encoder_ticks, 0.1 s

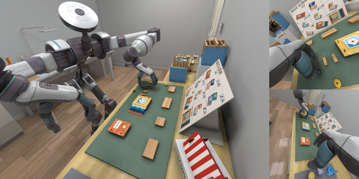R joints 129 73 -73 90 119 -86 -48, 697 -452 224, -1 0 -100, 34 94 -1, 77, tips 21 9 153, 30 107 155, 6 107 154. L joints 135 47 -101 135 56 -95 110, 624 122 49, 1 0 -100, -93 -37 -1, 77, tips 21 -10 154, 30 -106 155, 6 -107 154. Torso joints 274. Camera 1048 -542 506, -54 65 -53, 80 60 -7
3515,2877,1216,3074,3407,1068,1497,77,21,9,153,30,107,155,6,107,154,3588,2579,895,3581,2682,967,3301,77,21,-10,154,30,-106,155,6,-107,154,274

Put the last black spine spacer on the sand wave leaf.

3516,2877,1217,3074,3407,1068,1498,77,21,9,153,30,106,155,6,107,154,3585,2578,886,3581,2672,973,3306,76,21,-9,154,30,-106,155,6,-107,154,274
